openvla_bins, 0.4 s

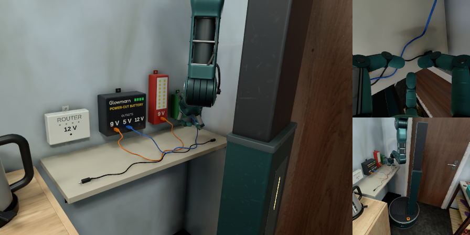R 85 35 1106, 21 73 64, 98 -16 -14, 25, tips 0 -21 136, 18 11 137, -18 10 136. Base. Camera 433, 5 -96 -29

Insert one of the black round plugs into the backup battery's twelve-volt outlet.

175 157 150 126 165 141 44 128 128 128 128 128 128 128 128 128 128 128 128
